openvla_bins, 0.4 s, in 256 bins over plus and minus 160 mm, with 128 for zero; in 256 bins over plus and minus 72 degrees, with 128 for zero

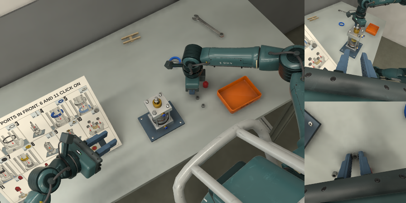R 152 -49 1154, 10 47 88, 7 -89 46, 18. L -127 108 866, 64 -39 67, 74 55 -39, 28. Base. Camera 1019, -11 -47 -88

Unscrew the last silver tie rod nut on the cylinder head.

114 115 82 131 144 159 42 128 128 128 128 128 128 66 128 128 128
